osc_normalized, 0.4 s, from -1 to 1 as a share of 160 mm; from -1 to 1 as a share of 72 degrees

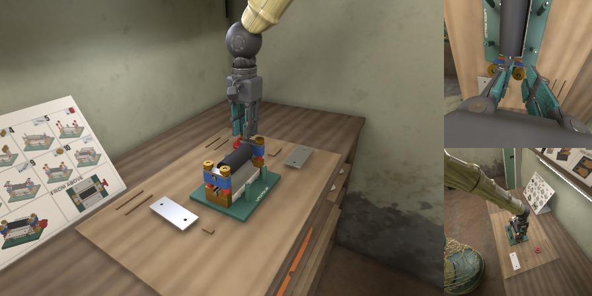R 744 -323 153, 0 0 -100, 94 -33 0, 27. Base. Camera 519 302 464, 38 -79 -48, -91 -40 -5

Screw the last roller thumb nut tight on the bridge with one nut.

[0.005, 0.002, -0.001, -0.001, -0.001, 0.666, 0.52, 0.000, 0.000, 0.000]
